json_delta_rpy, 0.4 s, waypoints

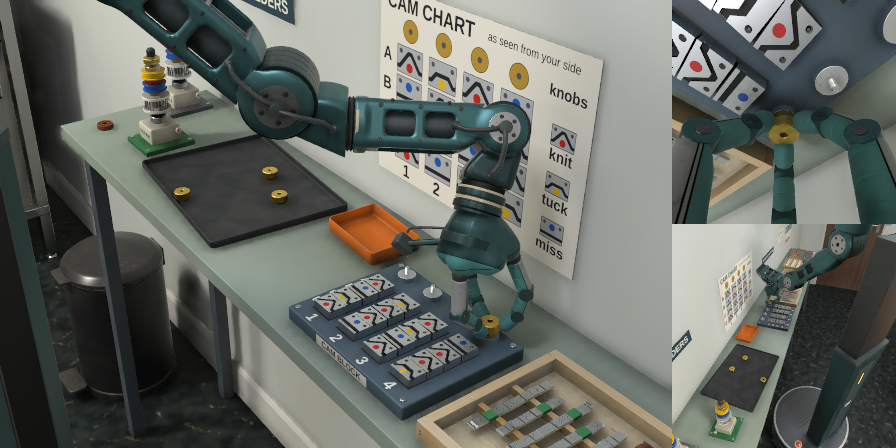R 581 -39 49, 19 -2 -98, 62 78 11, 20, tips 0 -18 151, 15 9 151, -17 10 152. Base. Camera 462 -976 729, -7 86 -50, 100 7 -1

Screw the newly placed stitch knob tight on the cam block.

{"arm": {"position": {"x": 0.6, "y": -1.3, "z": 0.9}, "rotation": {"roll": 10.0, "pitch": 3.5, "yaw": -54.3}, "grip": 0.04, "thumb": {"thumb_x": 0.0, "thumb_y": 11.7, "thumb_z": -5.1}, "index": {"index_x": -13.9, "index_y": -7.9, "index_z": -7.2}, "middle": {"middle_x": 17.2, "middle_y": -11.1, "middle_z": -10.3}}, "base": {"forward": -0.3, "left": 0.0, "turn_left": 0.0}}
